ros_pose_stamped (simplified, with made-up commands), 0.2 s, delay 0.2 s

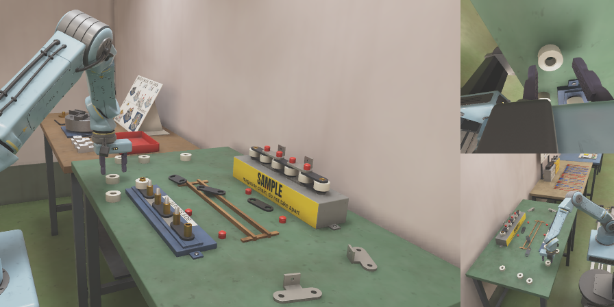R 428 405 42, 0 1 -100, 100 -2 0, 51. Base. Camera 133 -800 454, 50 82 -28, 86 -50 5
pose: {position: {x: 0.4277, y: 0.4049, z: 0.0424}, orientation: {x: -0.714, y: -0.700, z: -0.004, w: 0.003}}
gripper: {position: 0.0508}
base: {forward: 0.0000, left: 0.0000, turn_left: 0.000}

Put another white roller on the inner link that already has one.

pose: {position: {x: 0.4281, y: 0.4044, z: 0.0253}, orientation: {x: -0.714, y: -0.700, z: -0.004, w: 0.003}}
